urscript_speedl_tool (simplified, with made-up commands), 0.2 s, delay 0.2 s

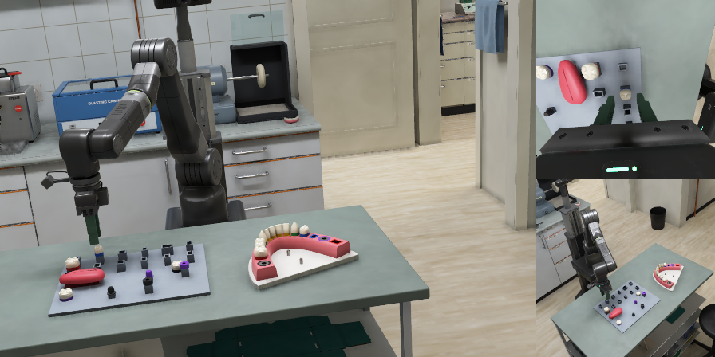R -466 607 1592, 0 100 0, -13 0 99, 39. Base. Camera 1567, -3 30 95, 100 8 0

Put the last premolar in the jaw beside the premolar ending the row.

speedl(in_tool([-0.009, -0.002, 0.001, 0.00, 0.00, 0.00]), a=5)
rq_move(164)
set_base([0.000, 0.000, 0.00])
